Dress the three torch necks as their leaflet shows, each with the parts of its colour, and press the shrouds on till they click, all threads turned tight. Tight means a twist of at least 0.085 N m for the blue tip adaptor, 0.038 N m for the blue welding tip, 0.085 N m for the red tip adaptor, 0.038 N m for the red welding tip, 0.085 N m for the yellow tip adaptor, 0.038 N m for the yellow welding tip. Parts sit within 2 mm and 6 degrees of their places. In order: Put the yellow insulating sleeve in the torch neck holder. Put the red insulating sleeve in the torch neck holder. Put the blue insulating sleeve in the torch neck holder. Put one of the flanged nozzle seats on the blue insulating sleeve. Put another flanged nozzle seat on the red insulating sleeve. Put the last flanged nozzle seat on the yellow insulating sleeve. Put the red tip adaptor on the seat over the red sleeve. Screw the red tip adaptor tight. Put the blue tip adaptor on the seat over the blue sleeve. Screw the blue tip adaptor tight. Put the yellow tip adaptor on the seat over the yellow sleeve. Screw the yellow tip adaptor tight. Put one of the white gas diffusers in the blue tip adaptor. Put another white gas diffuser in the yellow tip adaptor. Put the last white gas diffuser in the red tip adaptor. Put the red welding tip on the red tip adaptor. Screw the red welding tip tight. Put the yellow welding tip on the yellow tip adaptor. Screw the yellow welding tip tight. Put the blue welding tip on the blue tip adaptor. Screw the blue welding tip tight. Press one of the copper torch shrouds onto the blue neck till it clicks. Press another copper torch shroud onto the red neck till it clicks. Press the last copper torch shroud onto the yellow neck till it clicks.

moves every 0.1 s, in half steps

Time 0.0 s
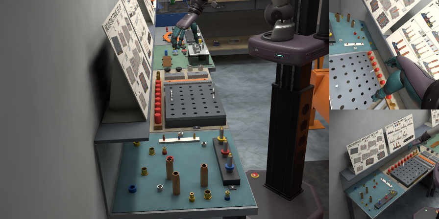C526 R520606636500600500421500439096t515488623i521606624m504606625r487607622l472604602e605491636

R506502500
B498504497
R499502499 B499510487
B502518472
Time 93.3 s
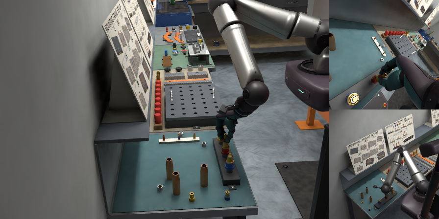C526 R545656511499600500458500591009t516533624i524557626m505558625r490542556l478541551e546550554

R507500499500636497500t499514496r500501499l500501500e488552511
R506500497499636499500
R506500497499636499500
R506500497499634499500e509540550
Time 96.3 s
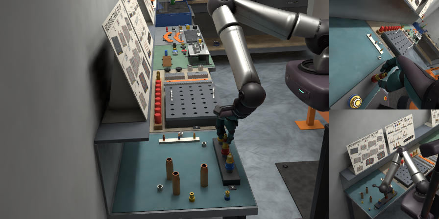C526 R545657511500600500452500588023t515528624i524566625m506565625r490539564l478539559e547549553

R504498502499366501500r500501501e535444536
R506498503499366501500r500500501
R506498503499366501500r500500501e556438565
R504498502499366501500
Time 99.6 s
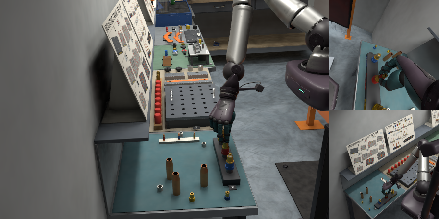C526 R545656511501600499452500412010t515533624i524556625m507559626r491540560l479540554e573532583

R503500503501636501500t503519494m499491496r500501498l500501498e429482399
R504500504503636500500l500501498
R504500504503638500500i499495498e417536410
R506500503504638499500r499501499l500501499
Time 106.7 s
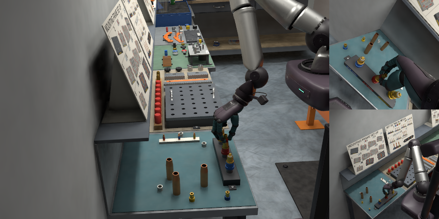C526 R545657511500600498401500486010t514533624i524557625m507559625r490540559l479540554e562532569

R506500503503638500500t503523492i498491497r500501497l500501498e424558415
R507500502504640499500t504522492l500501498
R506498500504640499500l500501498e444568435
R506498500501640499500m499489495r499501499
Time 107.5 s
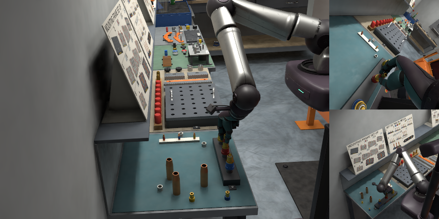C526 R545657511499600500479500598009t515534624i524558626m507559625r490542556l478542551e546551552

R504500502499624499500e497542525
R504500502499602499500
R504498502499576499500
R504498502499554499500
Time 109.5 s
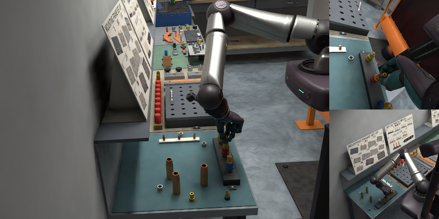C526 R545657511500600500570500571007t512535623i524559625m505554624r490543556l478542551e546559560

Rm500497498
Rt505510497i498493497m500498499
Rt500499500i500501500m499500500
Rt500498500i500502500m500502500
R503496503500498500500t501496500i500504500m500504500
R503482503500494500500t502492500i500508500m501511500r500498502l500499501
R501460501500488500500t503491500m501513501r500499504l501497503e506478503
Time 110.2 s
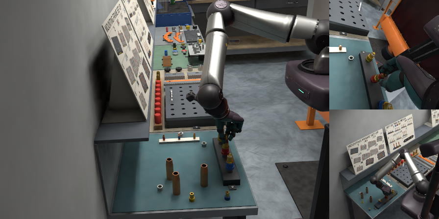C526 R545657511500600500570500572014t512531624i524562625m505558624r490543556l478542551e546558560

R502446496500468500500t503494500m501509501r500498507l501498505e506464494
R500442486500440500500t502499501i500501500l500499503e501462475
R499454470500414500500m500500501r500500504l500500502
R498472452500402500500r500500502l500500502
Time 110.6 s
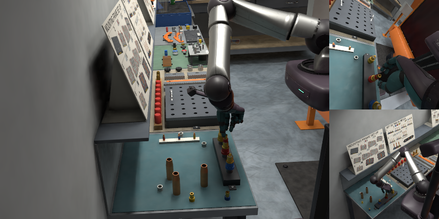C526 R545648509500600500546500589029t515525624i524568626m506568625r490541563l478539556e547552558

R497490439500398500500r500500502
R496502435501398501500
R495506433500398503500r500500502l500500502e487494435
R496510435499398501500r500499501e491496442
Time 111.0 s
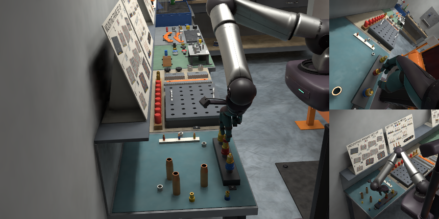C526 R544647499500600500489500599028t515526625i524568625m506568625r490541565l478539558e544549545

R496510435499400501500r500499501e494494453
R494512436500400500500l501500501e497490459
R496514435500398500500e499490467
R494516436500398500500e502488476
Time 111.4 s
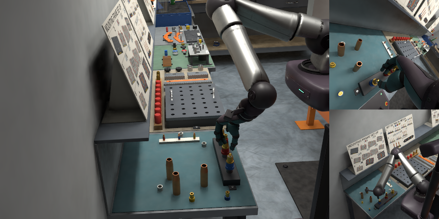C526 R542649488500600500436500577028t515526625i524568625m506568625r490540566l479539559e543548538

R496524435499408501500e499496476
R495532431499422501500e495510469
R495548425499446501500e487534452
R492566419e482558434
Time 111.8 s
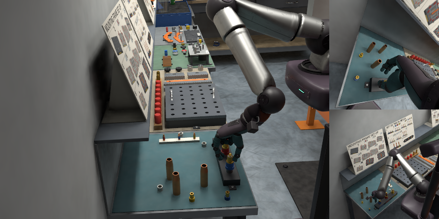C526 R541654476500600501408500538028t515526625i524568625m506568625r490540566l479539559e543549533

R493576423e482572426
R495576433e488574426
R497564450e491560445
R498552469
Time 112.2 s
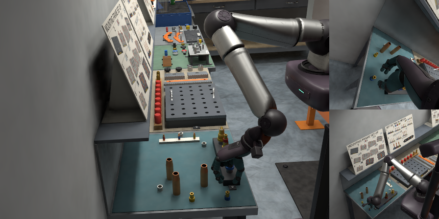C526 R539667464500600500406500534028t515526625i524568625m506568625r490540566l479539559e540561521

R500536483
hold
hold
hold
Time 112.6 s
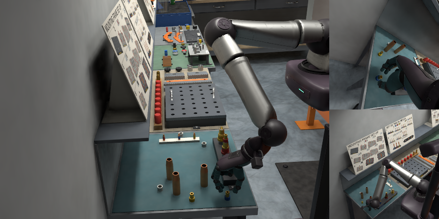C526 R539672461500600500406500534028t515526625i524568625m506568625r490540566l479539559e540565517

hold
hold
R501498504
R503498506
hold
R501498504
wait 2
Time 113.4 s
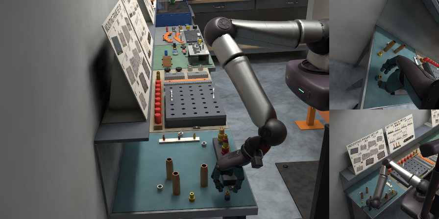C526 R539671462500600500406500534028t515526625i524568625m506568625r490540566l479539559e540564518

hold
R501516504
R501534507500498500500
R501544507
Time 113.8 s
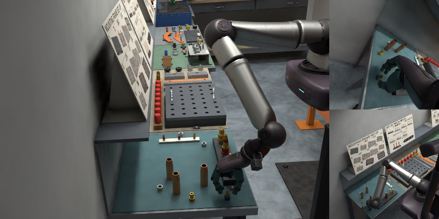C526 R539675462500600500406500534028t515526625i524568625m506568625r490540566l479539559e540566518

R501540504
R503524503
R503512503
hold
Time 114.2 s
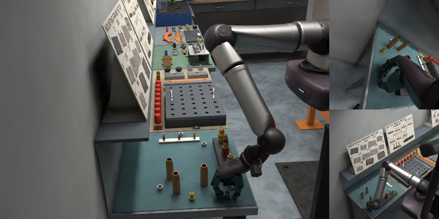C526 R539679463500600500406500533028t515526625i524568625m506568625r490540566l479539559e539569516

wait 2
Rt500506500i500495500m500495500
hold
Rt500506500i500494500m500495500
Rt500505500i500494500m500494500
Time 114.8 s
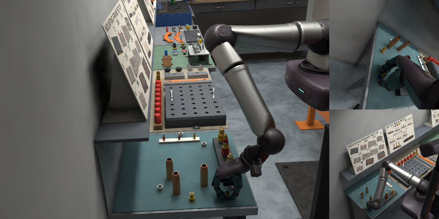C526 R539679463500600500406500533017t515531625i524563626m506563626r490540566l479539559e539569516

Rt500505500i500494500m500495500
Rt500501500i500494500m500494500
Ri499499499m500494499
Ri499500499m500494499
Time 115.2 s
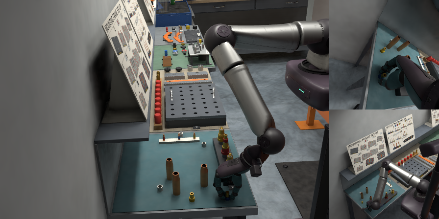C526 R539679463500600500406500533012t515531625i525559626m506557626r490540566l479539559e539569516

Rt501509498i499495499m500499499
Rt501516495i499492498m500498498r500500498l500500498
Rt501515496r500500497
Rt501514496i498492497m500496498l501500497
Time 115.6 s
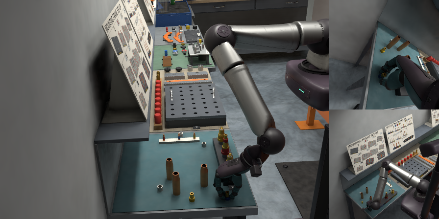C526 R539679463500600500406500533010t514534625i525559626m506557625r490540565l479539558e539569516

R503488506500486500500t502514496i498491497m500495498r500500497l501501497
R504470516500458500500r500500497e499456540
R505450526500432500500i498490497l500500498e503426564
R508438534500414500500r500500497l500500498e511404581
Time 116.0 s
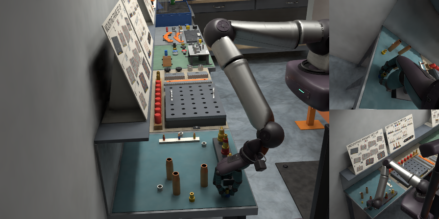C526 R539676464500600500401500515009t514534625i525559626m506557625r490540561l479540555e539564521

R509432536500406500500t503515495m499494497l500500498e520392591
R512430536500402500500t503517494i497489496m499493497r500501497l500501498e532388600
R512432538500402500500t504519494i497488496l500501498
R512434541499402499500r500501498
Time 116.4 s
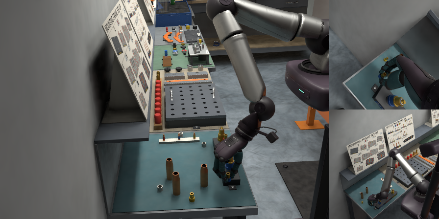C526 R541664470500600500408500461008t514535624i524559626m505556625r490541558l479540552e544546536

R510438546499402499500l500501499
R512440550499402499500
R513446557500402500500t503517494i497487495r499501499l500501499
R515454563500402500500
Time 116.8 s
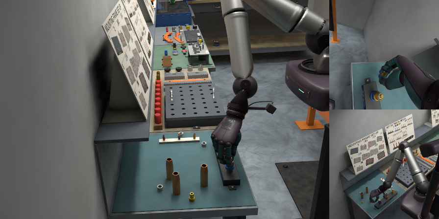C526 R542655476500600500437500422008t515535625i524560627m505556625r490541557l478541551e555530552

R514468567500408500500
R513480568499422499500r500502499
R510498557499444499500
R506516536
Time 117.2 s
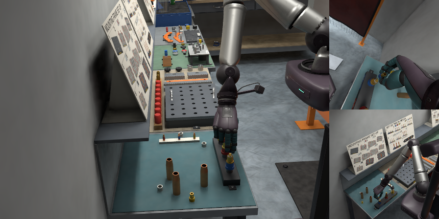C526 R545650488500600500486500401008t515535625i524560626m505556625r490543556l478542551e563530568

R504524513
hold
R501508499
R503500500501500499500
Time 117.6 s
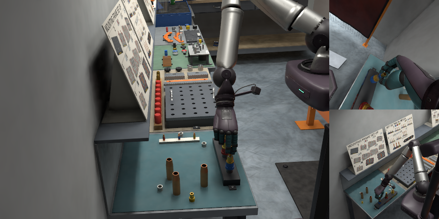C526 R545654489500600500492500400008t515535625i524560626m505556625r490543556l478542551e562534571

R501500501
hold
hold
hold
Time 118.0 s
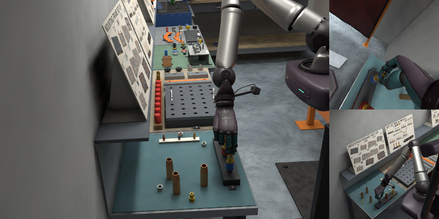C526 R545654489501600500492500400008t515535625i524560626m505556625r490543556l478542551e561534570

hold
hold
R501498499
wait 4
R501500501496500498500t502518494m500495498
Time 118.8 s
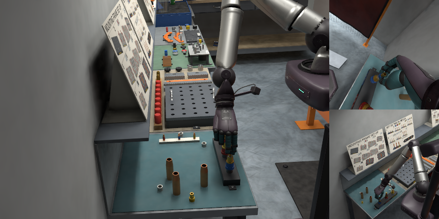C526 R545654489501600500492500400008t515535625i524560626m505556625r490543556l478542551e561534570

R499500501493500493500
R497500503492500491500
R499500501
R500504500
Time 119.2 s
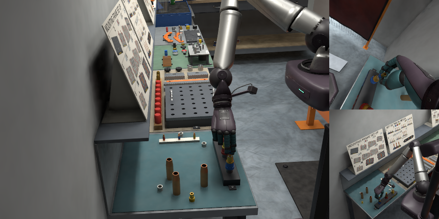C526 R545654489505600496492497400008t514535625i524560626m505556625r490543556l478542551e562537573

R503508500
R503512500
R503512500
hold
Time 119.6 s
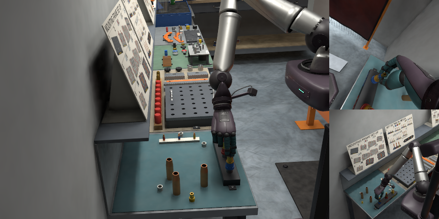C526 R545656489505600496492497400008t514535625i524559626m505556625r490543556l478542551e561539574

hold
R503498500
hold
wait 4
R501500501500530500500
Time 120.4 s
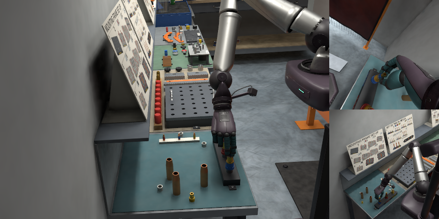C526 R545656489505600496491497400008t514535625i524559626m505556625r490543556l478542551e561539574

R503500503500564500500
R504500504499600501500
R506500506499620501500
R507500504500630500500e471518472
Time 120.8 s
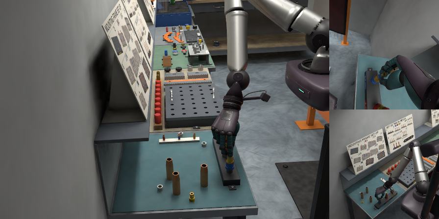C526 R545656489502600493440496420008t513535625i524559626m505556625r490543556l478542551e561537573

R507500504500634500500
R510500504501636499500
R510502504503636500500e423586413
R511502503503638500500e422598398
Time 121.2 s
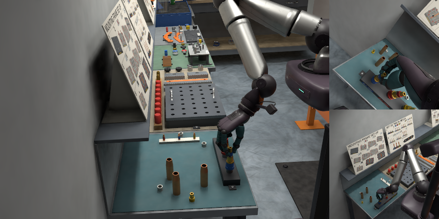C526 R545656489497600493401496485008t513535625i524559626m505556625r490543556l478542551e552545564

R511500500503638500500e430608395
R511500500503638500500e444610398
R511502497504636499500e459586399
R511502497503636497500t504517494i498486495e474526389
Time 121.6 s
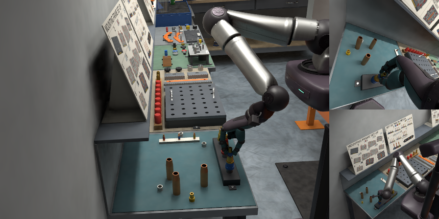C526 R546656489494600498420497560008t514535625i524560626m505556625r490543556l478542551e542562548

R510500496501636499500e487478391
R507500493501636499500e497460404
R504500493500636500500i496487495m501498499
R502500493500636500500
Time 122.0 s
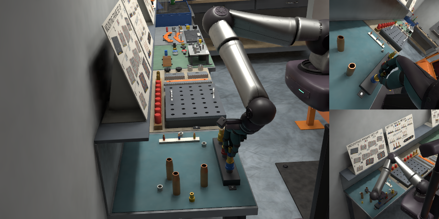C526 R546656488494600503486496599006t515536624i526561626m506554624r490543556l478542551e540559532

R500500494499636499500
R499500496499636499500i496484494m500498499e496542537
R499500499499634499500
R499500501499624499500
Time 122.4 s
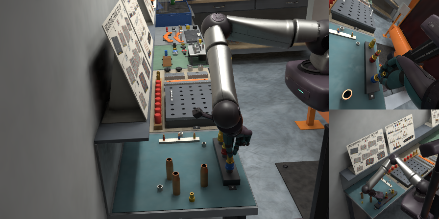C526 R546656488498600506560497580006t514536624i526560626m506554624r490543556l478542551e540565537

R499498501499606499500
R501498501499570499500
hold
Rt506517494
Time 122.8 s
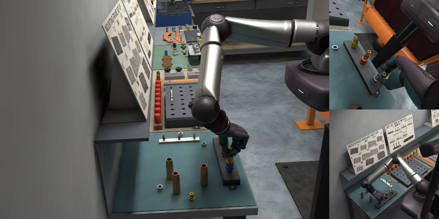C526 R545656488501600506586496551007t513535624i526560626m506554624r490543556l478542551e540567544

hold
hold
R501498501500500500500
hold
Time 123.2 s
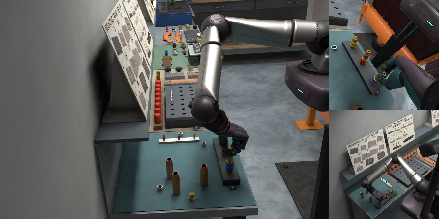C526 R545656488501600506587496550007t514535624i526560626m506554624r490543556l478542551e540568544

hold
hold
R501498501500500500500
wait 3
R504500502499496501500t504512497i497489497m500499500
R504500502499494501500t501504499i499497499m500499500
